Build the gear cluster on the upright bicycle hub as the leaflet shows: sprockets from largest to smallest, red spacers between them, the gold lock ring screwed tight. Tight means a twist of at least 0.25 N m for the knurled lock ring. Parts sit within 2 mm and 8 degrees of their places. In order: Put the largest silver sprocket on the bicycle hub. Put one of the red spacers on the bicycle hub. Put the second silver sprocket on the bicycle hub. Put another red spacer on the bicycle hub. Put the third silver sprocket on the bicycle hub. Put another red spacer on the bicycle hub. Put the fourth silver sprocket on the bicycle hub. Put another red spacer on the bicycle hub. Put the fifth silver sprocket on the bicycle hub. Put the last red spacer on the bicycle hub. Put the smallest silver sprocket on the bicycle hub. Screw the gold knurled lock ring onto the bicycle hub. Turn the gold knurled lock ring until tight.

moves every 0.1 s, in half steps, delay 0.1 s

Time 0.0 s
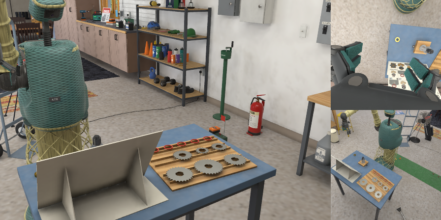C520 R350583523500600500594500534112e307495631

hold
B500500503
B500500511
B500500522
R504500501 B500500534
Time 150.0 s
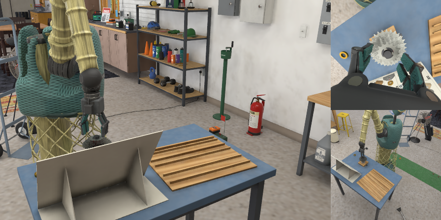C520 R427640556500600500598500481066e400474596

R420488472500462500500e480490514
R413518469500454500500e493506483
R415534471500450502500e493516461
R420540472500450502500e493520450
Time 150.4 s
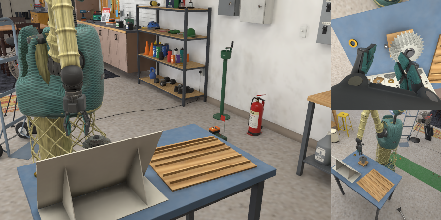C520 R409639550501600500599499512060e391471598

R424546475498452502500e493526442
R429550479498452502500e493530440
R429554479498450502500e490536435
R430556476498452500500e488540433
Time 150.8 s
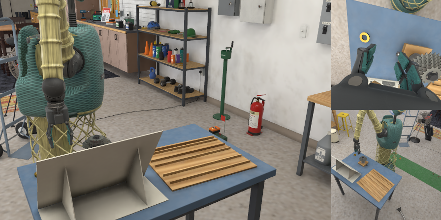C520 R393649545500600500588499548060e387477585

R435558478498458500500e488544433
R439558481498464502500e488546433
R444558484498470502500e488548433
R450560485498480502500e488552435
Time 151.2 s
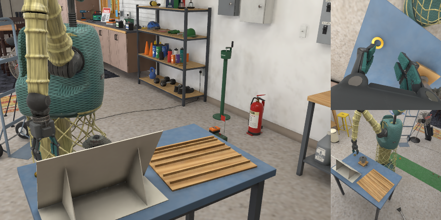C520 R379662540501600500569499572060e383486570

R463554487498490502500e488548445
R480538493e493534463
R492520500e496520480
R496510503e498510490
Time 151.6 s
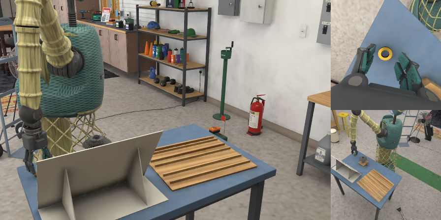C520 R372673537500600500564500577060e380496559

Re499504496
R500498502
hold
hold
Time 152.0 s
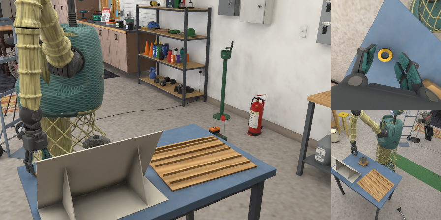C520 R372673538500600500564501577060e380497557

hold
R502510500500500498500e498510490
R503520495e494520481
R501522496
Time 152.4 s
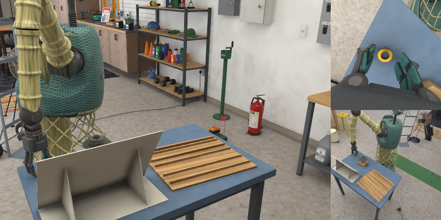C520 R372675538500600500564500577060e380498556

R502518498
R500512502
R501506504e503508493
R500502502e507504497
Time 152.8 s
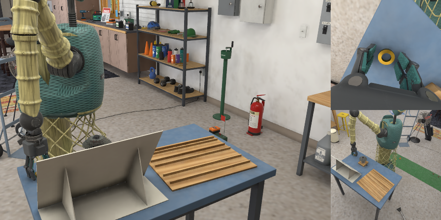C520 R372679537500600500564500577060e377502553

Re502502500
hold
hold
hold
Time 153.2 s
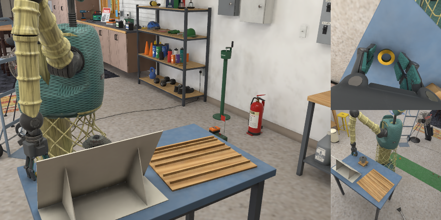C520 R372679537500600500564500577060e378502552

R500498502500500500467
hold
hold
hold
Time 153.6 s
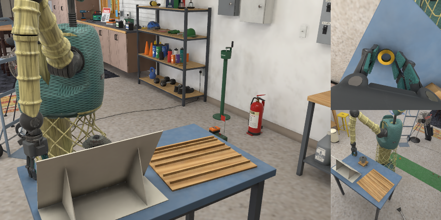C520 R372679537500600500564500577038e379502553

hold
hold
hold
hold
R502480502
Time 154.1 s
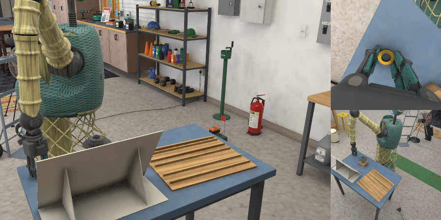C520 R372679537500600500564500577038e379502553

R507456503500498500500
R518432509500484500500
R532420516500470500500
R545420522500462500500
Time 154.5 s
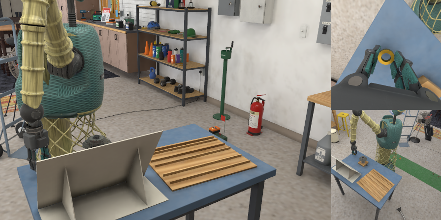C520 R375668537500600500558500582038e386495561

R551428525500458500500
R555438522500456500500
R557448520502456500500
R558456516502456500500e543472565
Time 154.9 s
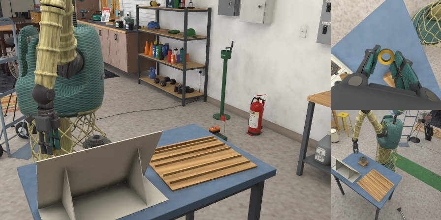C520 R387653543500600499528501596038e400483579

R559458520500454500500e536474564
R562460525500456500500
R564462527500456500500
R568466526500456498500
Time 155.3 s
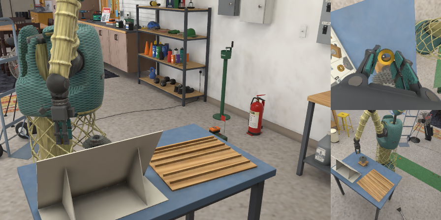C520 R400644547499600500494500600038e409477594

R572470527502456498500
R581472530502456500500e523488557
R587478533500460500500e530492553
R581494530500474498500e529500533
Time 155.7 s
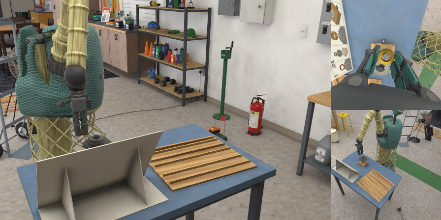C520 R417638553499600500461500592038e414473608

R563510523500488498500e524506508
R537518511502496498500e512508490
R517520503
R506512501
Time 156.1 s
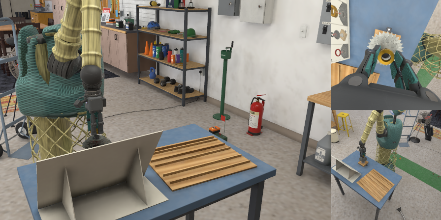C520 R429640558500600500453500588038e421474612

R500504502
R498502502
hold
hold
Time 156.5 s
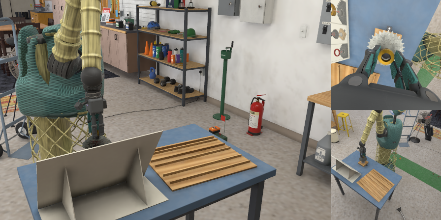C520 R429641558500600500453500588038e420475610

hold
hold
R500502500498500500500
R502506498
R502508498
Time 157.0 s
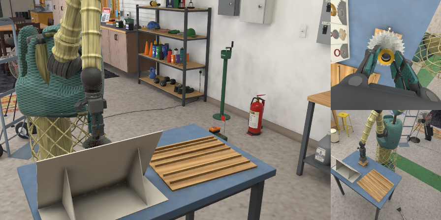C520 R429641558500600500453500588038e421475609

R500508500
R498506502
R500506502
R500508502
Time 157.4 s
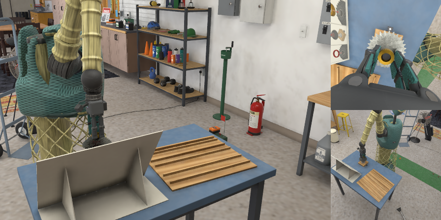C520 R429643557500600500453500588038e421476607

R500508500
hold
R500500500500500500500
hold
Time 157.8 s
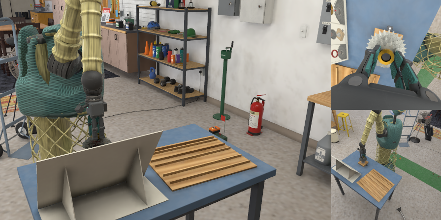C520 R429644558500600500453500588038e421477606

hold
hold
hold
R500500500500524500504
R500498500500550500500
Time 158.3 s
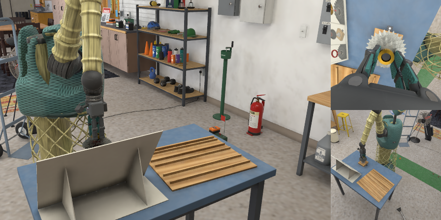C520 R429644558500600500455500589038e421477606

R500498500500574500500e548512530
R500498502500592500500
R500498502500600500500e576526547
R500498502500602500500
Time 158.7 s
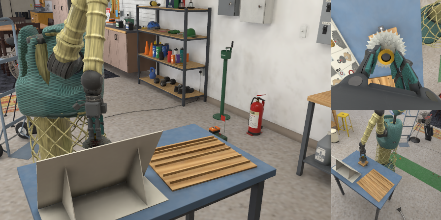C520 R429645557501600500514500599038e430479611

R501498504500600502500e585538553
R501498504502600502500e587546553
R501498504502602500500e585550551
R501498504502602500500
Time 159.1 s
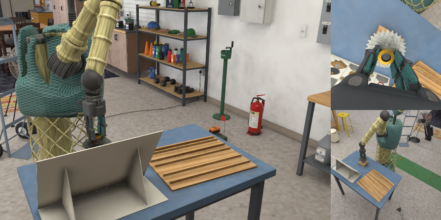C520 R429645557500600500579500561038e447486622

R501498506502600500500e576554545
R503498506502600500500
R503498506502600500500e560554538
R503498506502602500500
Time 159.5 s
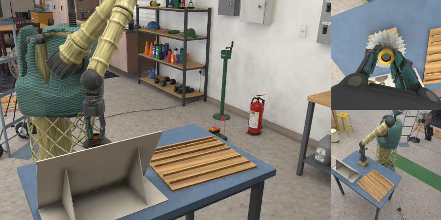C520 R428645557500600499599500488038e463498631

R505498505502602500500e548550530
R505498505502600500500
R507498505502600500500e539546523
R507498505502602498500e537546524
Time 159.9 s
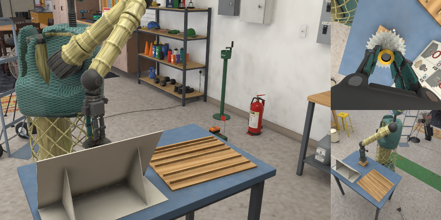C520 R428645557500600499563500422038e474509637

R507498505502602498500
R507498505502600498500e528538517
R509500504502600498500
R509500502502602498500e525536514
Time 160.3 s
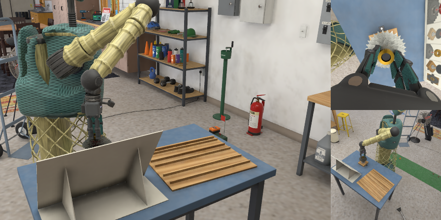C520 R428645557500600500491500400038e481518642

R509500502502600498500e523536514
R509500502500600498500e519534515
R509500502500600498500e516530511
R508500500502602498500e518530509
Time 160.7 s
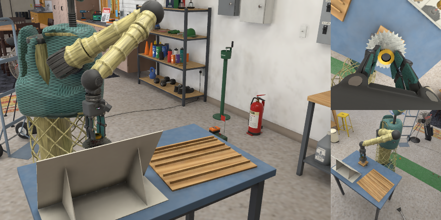C520 R428645558499600500424499435038e486527645

R506500501500602498500e516530509
R506500501500598498500e514526510
R506500501500582498500
R506500501500556498511e507516505
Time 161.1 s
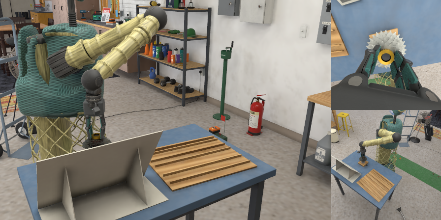C520 R428645558499600500400499505038e490533647

R506500501500508498500
R504498501500460498500
R498498500500428500500e488478492
R498498500500408500500e486476492
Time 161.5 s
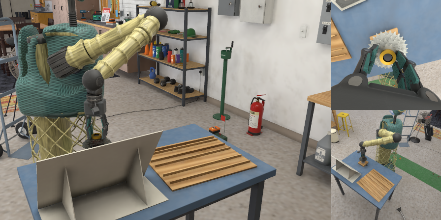C520 R429645558500600500400500498049e490534647

R500498502500400500500e484472493
R500498500500400500500
R498498500498400500500e480466490
R498498500500400500500e482470491
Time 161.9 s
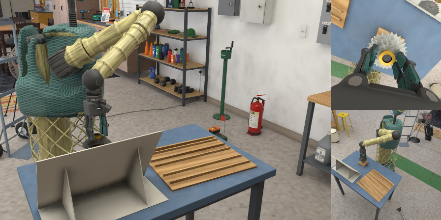C520 R429644558500600500429500430049e487527645

R500498502500400500500e480468490
R502498500500398500500e477462486
R500500502500398500500e475462486
R498498500498396498500e471460485
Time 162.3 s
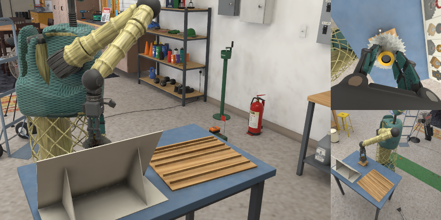C520 R429644558500600500499500400049e482520643

R498498500498396500500
R500498500500396500500e468456480
R500500500500394500500
R500500500500394500500e459452475
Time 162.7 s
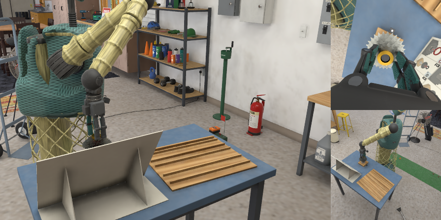C520 R429644558500600500571500430049e475510639

R500498502500396500500
R500498502498394500500e450450473
R498498500498394500500
R500500500500396500500e438450465
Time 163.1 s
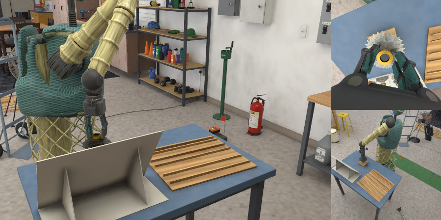C520 R429644558500600500600500504049e465499632

R500500500500396500500
R498498500498394500500e427450459
R498498502498394500500
R500500502500396500500e424460453
